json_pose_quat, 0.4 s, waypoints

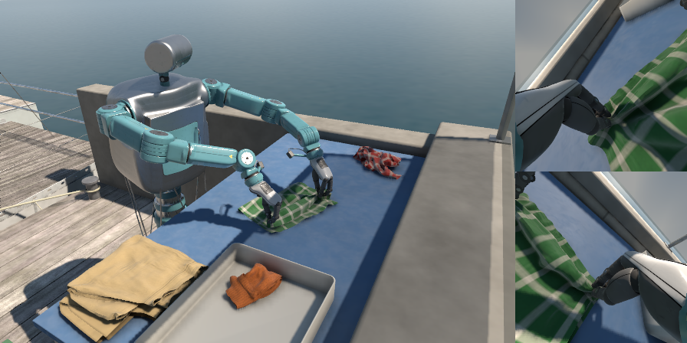R 666 -47 39, 0 0 -100, 100 -2 0, 0, tips 15 40 124, 22 51 126, 3 47 124. L 712 198 40, 0 0 -100, -96 27 0, 0, tips 14 -37 124, 22 -49 125, 5 -49 125. Base. Camera 1313 -856 752, -58 67 -46, 76 65 -3
{"right": {"position": [0.666, -0.047, 0.039], "rotation": [0.000, 0.712, 0.702, 0.001], "gripper": 0.000, "thumb": [0.015, 0.040, 0.124], "index": [0.022, 0.051, 0.126], "middle": [0.003, 0.047, 0.124]}, "left": {"position": [0.712, 0.198, 0.040], "rotation": [0.001, 0.603, -0.798, 0.002], "gripper": 0.000, "thumb": [0.014, -0.037, 0.124], "index": [0.022, -0.049, 0.125], "middle": [0.005, -0.049, 0.125]}, "base": [0.000, 0.000, 0.000]}

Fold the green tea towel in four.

{"right": {"position": [0.663, -0.046, 0.023], "rotation": [0.001, 0.712, 0.702, 0.002], "thumb": [0.020, 0.074, 0.105], "index": [0.018, 0.024, 0.112], "middle": [0.005, 0.038, 0.118]}, "left": {"position": [0.709, 0.198, 0.023], "rotation": [0.000, 0.603, -0.798, 0.002], "thumb": [0.019, -0.073, 0.106], "index": [0.018, -0.024, 0.112], "middle": [0.005, -0.038, 0.118]}, "base": [0.000, 0.000, 0.001]}
